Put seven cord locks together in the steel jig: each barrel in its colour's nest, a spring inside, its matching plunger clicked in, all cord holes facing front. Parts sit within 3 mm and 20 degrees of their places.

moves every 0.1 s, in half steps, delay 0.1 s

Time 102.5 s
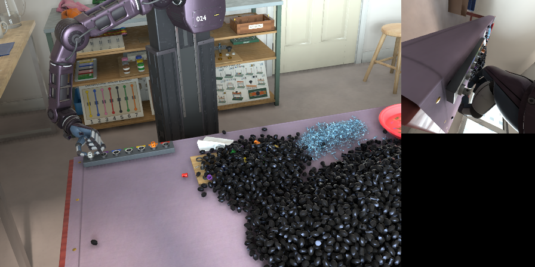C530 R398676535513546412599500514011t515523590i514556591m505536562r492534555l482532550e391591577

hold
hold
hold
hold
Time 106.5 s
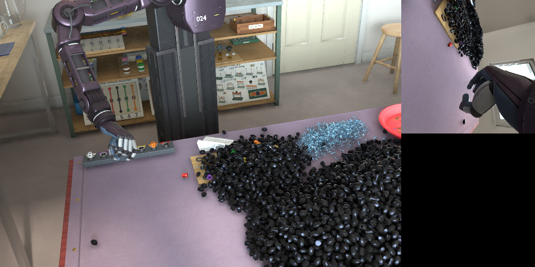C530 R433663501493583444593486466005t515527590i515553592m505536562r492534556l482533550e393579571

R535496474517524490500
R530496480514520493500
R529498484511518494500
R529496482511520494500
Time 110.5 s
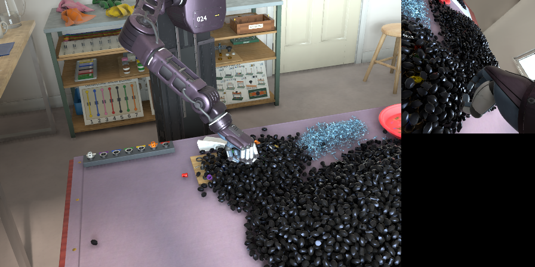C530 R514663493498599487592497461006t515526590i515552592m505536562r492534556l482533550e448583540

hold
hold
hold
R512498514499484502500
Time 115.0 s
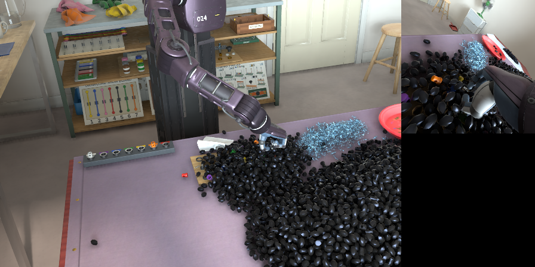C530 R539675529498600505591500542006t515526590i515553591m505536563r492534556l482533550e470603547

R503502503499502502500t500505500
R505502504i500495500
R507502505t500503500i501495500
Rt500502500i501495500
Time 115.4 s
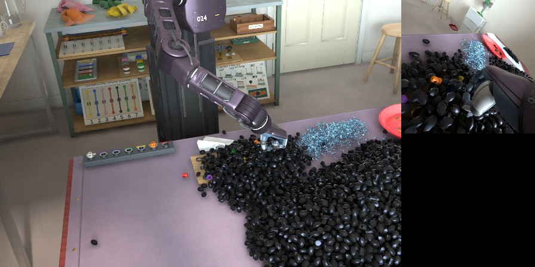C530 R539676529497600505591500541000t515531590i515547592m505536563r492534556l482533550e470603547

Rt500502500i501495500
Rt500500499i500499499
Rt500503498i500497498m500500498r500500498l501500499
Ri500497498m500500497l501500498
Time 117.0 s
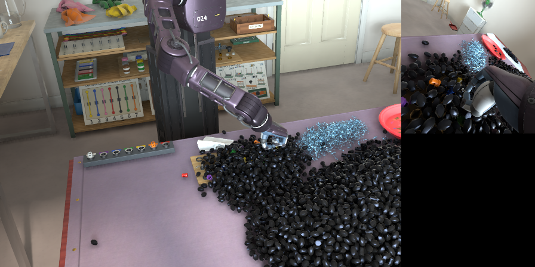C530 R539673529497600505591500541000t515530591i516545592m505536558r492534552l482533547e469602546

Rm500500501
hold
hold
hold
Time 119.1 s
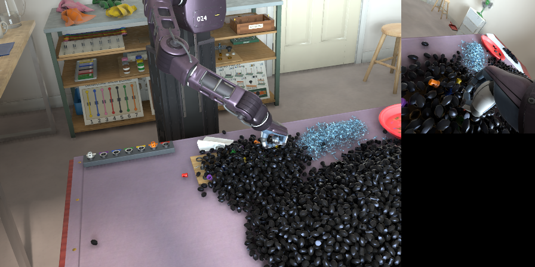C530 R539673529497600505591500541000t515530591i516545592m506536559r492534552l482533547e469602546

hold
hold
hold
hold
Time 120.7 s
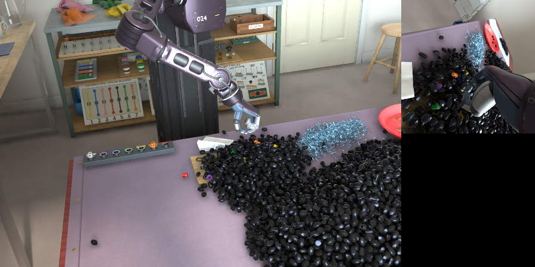C530 R517663534492594467596515522000t515531590i516544592m506536559r492534552l482533547e440583541

R428500517462516501500
R426500516462516501500
R426502516462516503500
R426502516464514504500
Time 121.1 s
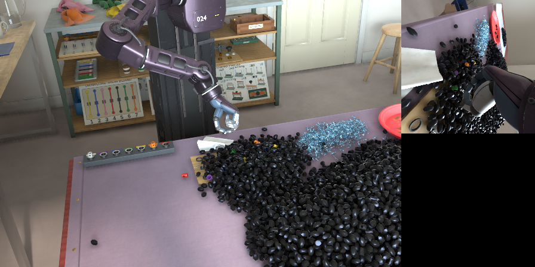C530 R501663536487583446598520507000t515531590i516544592m506536559r492534552l482533547e425590547

R425502518464514502500
R425502518464516502500
R428504517464516502500
R428504515464514504500
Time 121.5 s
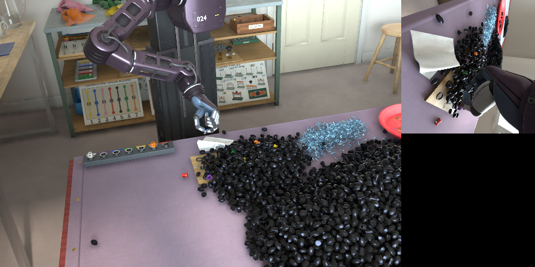C530 R485663539479567429597522491000t515531590i516544592m506536559r492534552l482533547e416595553

R436504516466512503500
R446502514471512503500e475524528
R451504512475512502500e463536547
R452504510475510502500e448542567
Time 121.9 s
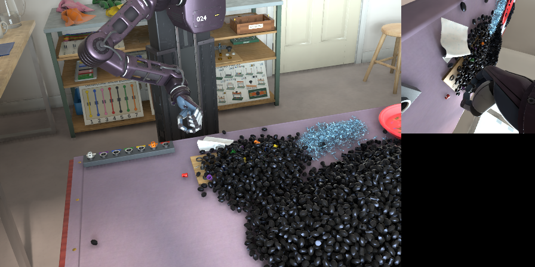C530 R473663542471550419596520478000t515531590i516544592m506536559r492534552l482533547e410601560

R450504511475510502500e443540578
R447502512475510502500e448534580
R438504513471512503500e450532587
R431506514466514503500e456530592
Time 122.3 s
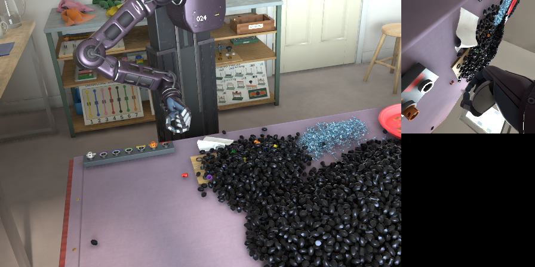C530 R462663543464536414593516468000t515531590i516544592m506536559r492534552l482533547e399608576

R430512516466514503500e465528592
R437516515469514502500e477528584
R457524510477510503500e491530568
R478528506486506503500e501530548
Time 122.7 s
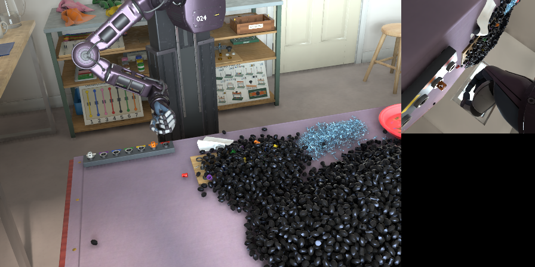C530 R448665546455516412590509456000t515531590i516544592m506536559r492534552l482533547e394613593

R495522502e503520528
hold
hold
R502500501
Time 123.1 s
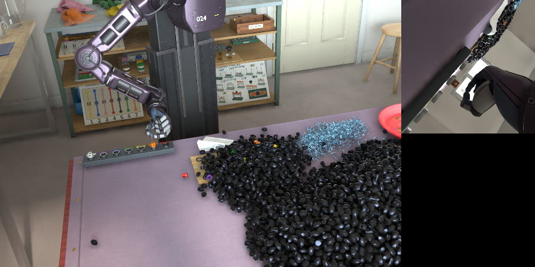C530 R446668546454512412589508455000t515531590i516544592m506536559r492534552l482533547e395616596

hold
hold
hold
R503500497
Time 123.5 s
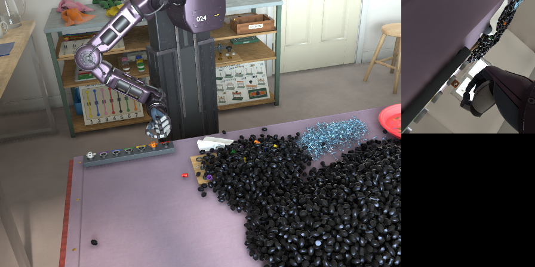C530 R446668547454512412589508455000t515531590i516544592m506536559r492534552l482533547e395616596

hold
hold
hold
hold
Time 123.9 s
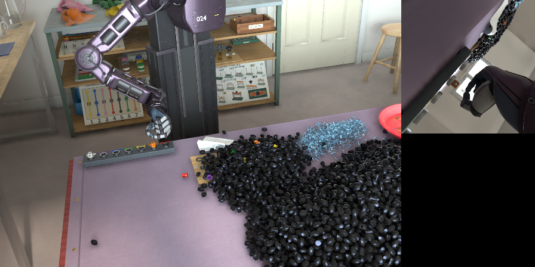C530 R446668546454512412589508455000t515531590i516544592m506536559r492534552l482533547e395616596

hold
hold
hold
hold
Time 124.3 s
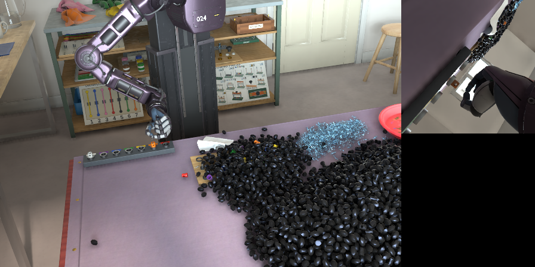C530 R446668546454512412589508455000t515531590i516544592m506536559r492534552l482533547e395616596

hold
hold
hold
hold
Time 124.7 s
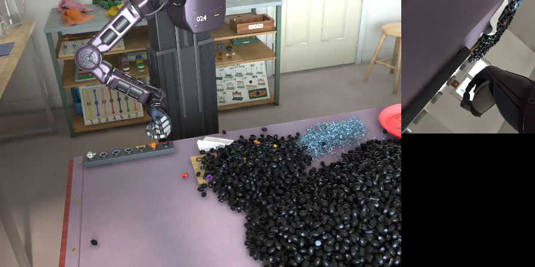C530 R446668546454512412589508455000t515531590i516544592m506536559r492534552l482533547e395616596

hold
hold
hold
hold
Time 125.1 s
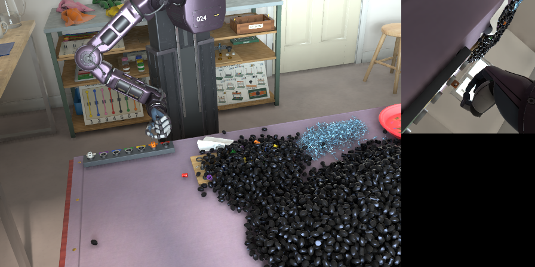C530 R446668546454512412589508455000t515531590i516544592m506536559r492534552l482533547e395616596

hold
hold
hold
hold
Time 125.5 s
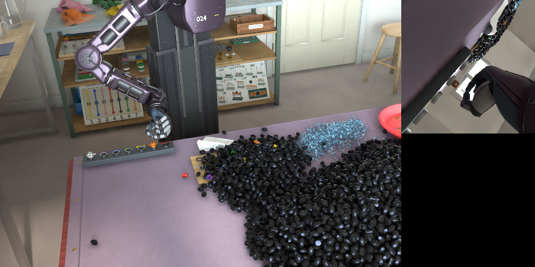C530 R446668546454512412589508455000t515531590i516544592m506536559r492534552l482533547e395616596

hold
hold
hold
hold
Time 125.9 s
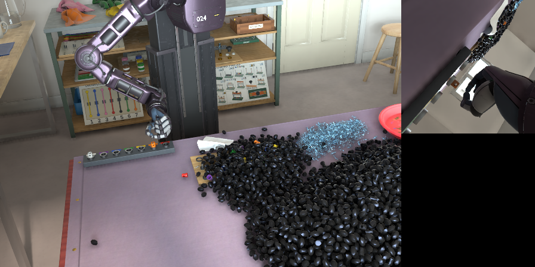C530 R446668546454512412589508455000t515531590i516544592m506536559r492534552l482533547e395616596

hold
hold
hold
hold
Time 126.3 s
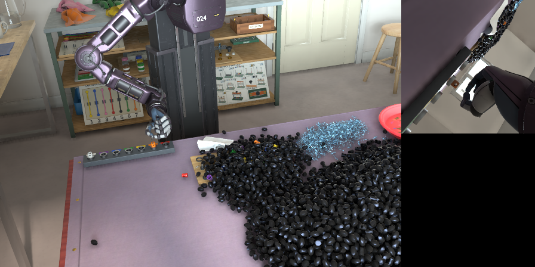C530 R446668546454512412589508455000t515531590i516544592m506536559r492534552l482533547e395616596

hold
hold
hold
hold
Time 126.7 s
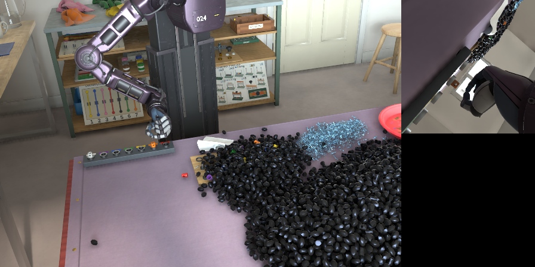C530 R446668546454512412589508455000t515531590i516544592m506536559r492534552l482533547e395616596

hold
hold
hold
hold
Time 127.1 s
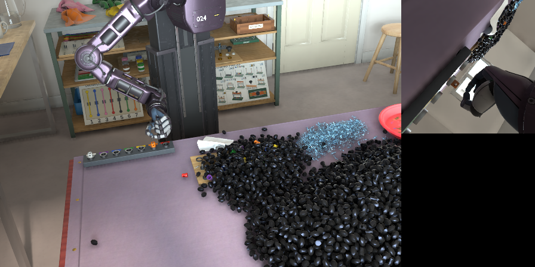C530 R446668546454512412589508455000t515531590i516544592m506536559r492534552l482533547e395616596

hold
hold
hold
hold
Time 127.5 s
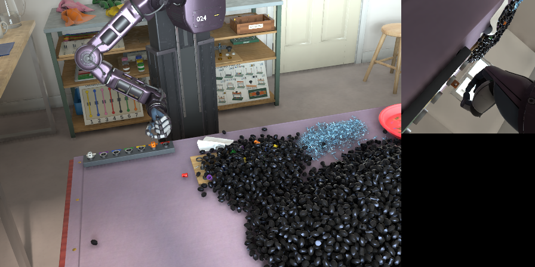C530 R446668546454512412589508455000t515531590i516544592m506536559r492534552l482533547e395616596

hold
hold
hold
hold
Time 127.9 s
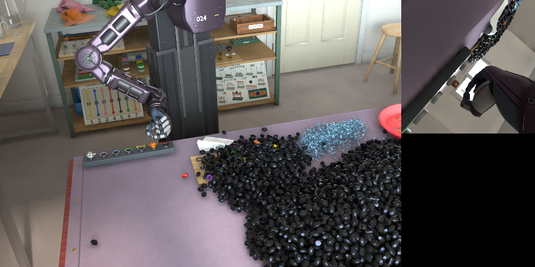C530 R446668546454512412589508455000t515531590i516544592m506536559r492534552l482533547e395616596

hold
hold
hold
R502502501508500491500e495494507
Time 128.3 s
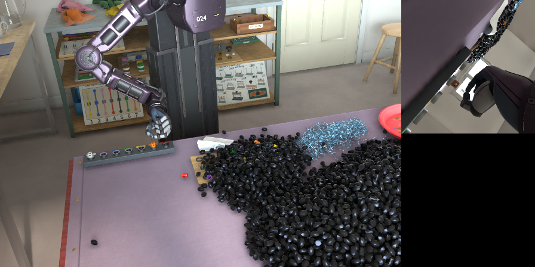C530 R446668546454512412589508455000t515531590i516544592m506536559r492534552l482533547e395616596

R501504503514500482500
R500506504518500477500e486486513
R501508503519500480500e486488518
R502508501513500486500e490494518
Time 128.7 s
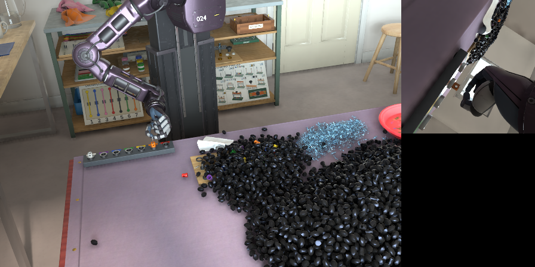C530 R446670547456528414589501455000t515531590i516544592m506536559r492534552l482533547e392614599

R502508501505500493500e496500514
R502508501e500506515
R500508500e502506516
R500508500e502506512
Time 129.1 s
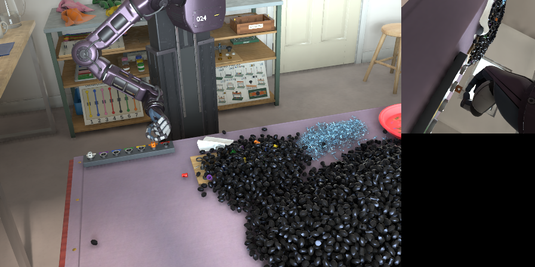C530 R446672547457531415589500455000t515531590i516544592m506536559r492534552l482533547e392614602

R501506498
R503504499
hold
hold
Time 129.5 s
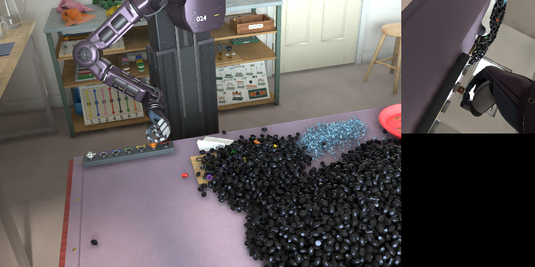C530 R446673547457531415589499455000t515531591i516544592m506536559r492534552l482533547e392615603

hold
Ri500499499
Rt500501500i500499500
Rt500499500i500501500
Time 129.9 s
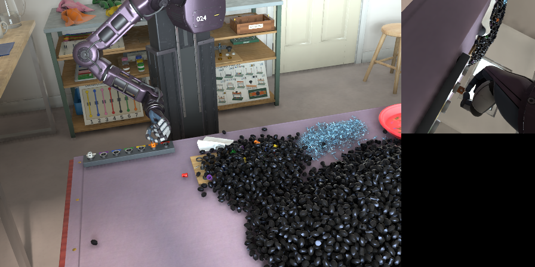C530 R446673547457531415589499455000t515531591i516545592m506536559r492534552l482533547e392615603

Rt500496500i500503500
Rt500494500i499507499
Ri499508500m500500502r500500502l500500501
hold
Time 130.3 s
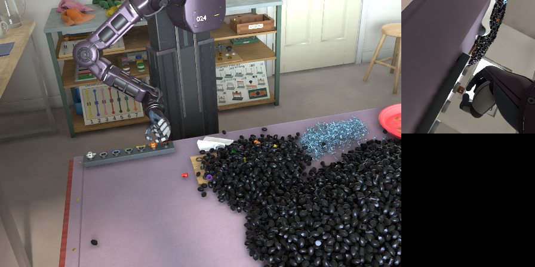C530 R446672547457531415589499455005t515526591i515551591m506536559r492534553l482533547e392615603

Rt500499500l500499502
Rm500500502r500500501l500499502
Rr500500501l500500501
Rl500500501
Rr500499501
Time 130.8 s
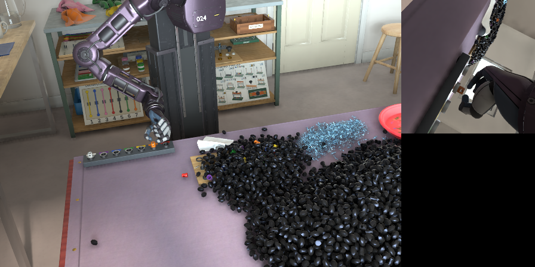C530 R446672547457531415589499455008t515525591i515553592m506536562r492534555l482533549e392615603

hold
hold
hold
hold
hold
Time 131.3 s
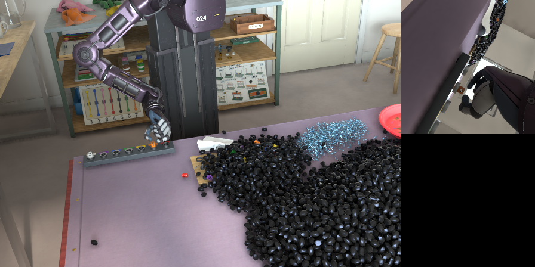C530 R446672547457531415589499455008t515525591i515553592m506536562r492533555l482532550e392615603

hold
hold
hold
hold
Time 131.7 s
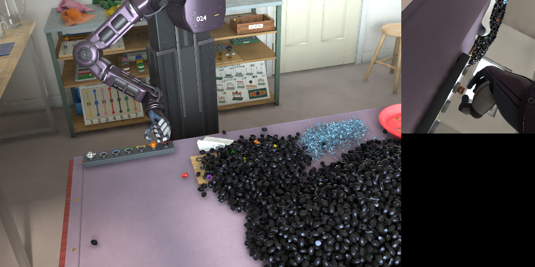C530 R446673547457531415589499455008t515525591i515553592m506536562r492533555l482532550e392615603

hold
hold
hold
hold
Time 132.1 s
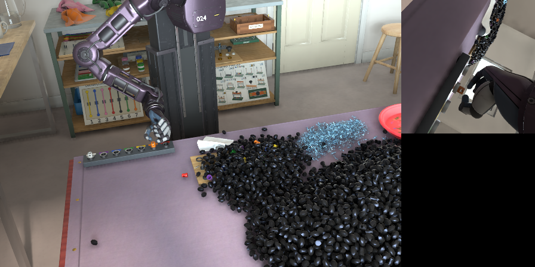C530 R446673547457531415589499455008t515525591i515553592m506536562r492533555l482532550e392615603

hold
hold
hold
hold
hold
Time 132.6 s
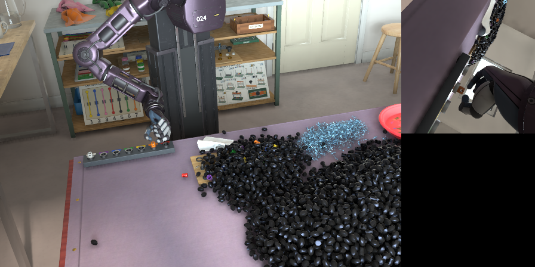C530 R446673547457531415589499455008t515525591i515553592m506536562r492533555l482532550e392615603

hold
hold
hold
hold
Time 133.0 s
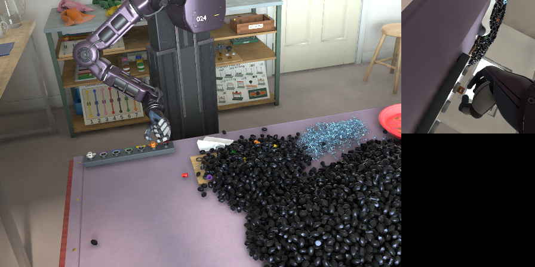C530 R446673547457531415589499455008t515525591i515553592m506536562r492533555l482532550e392615603

hold
hold
hold
hold
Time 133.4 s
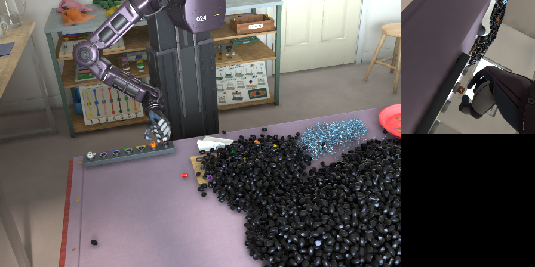C530 R446673547457531415589499455008t515525591i515553592m506536562r492533555l482532550e392615603

hold
hold
hold
hold
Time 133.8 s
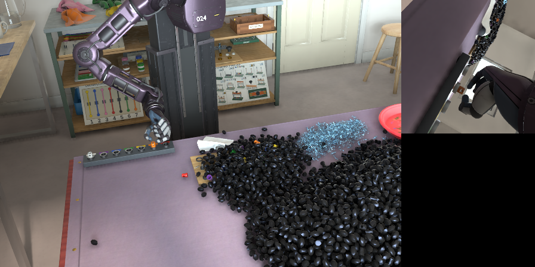C530 R446673547457531415589499455008t515525591i515553592m506536562r492533555l482532550e392615603

hold
hold
hold
hold
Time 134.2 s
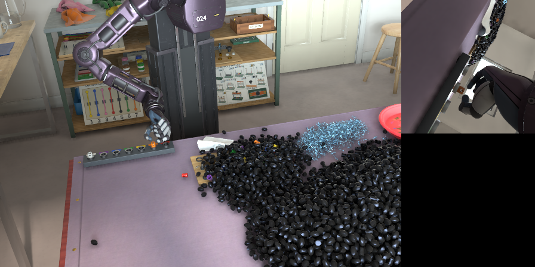C530 R446673547457531415589499455008t515525591i515553592m506536562r492533555l482532550e392615603

hold
hold
hold
hold
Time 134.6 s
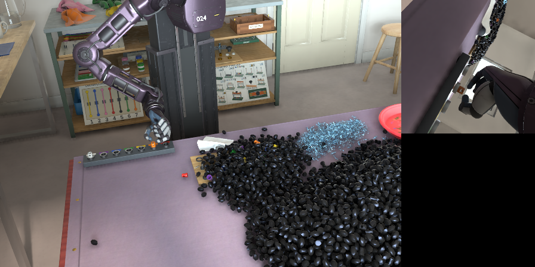C530 R446673547457531415589499455008t515525591i515553592m506536562r492533555l482532550e392615603

hold
hold
hold
hold
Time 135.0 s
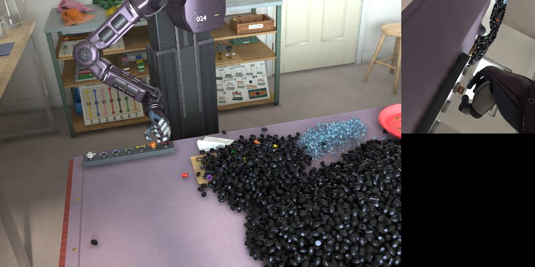C530 R446673547457531415589499455008t515525591i515553592m506536562r492533555l482532550e392615603

hold
hold
hold
hold
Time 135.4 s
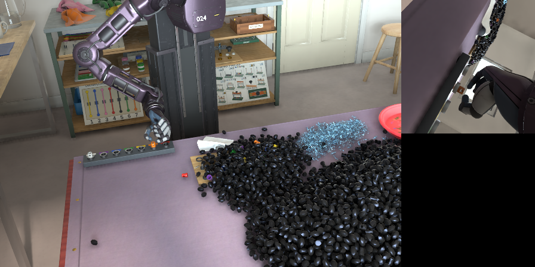C530 R446673547457531415589499455008t515525591i515553592m506536562r492533555l482532550e392615603

R502492501
R502484501
R502474501
R503470497502498501500i500499500
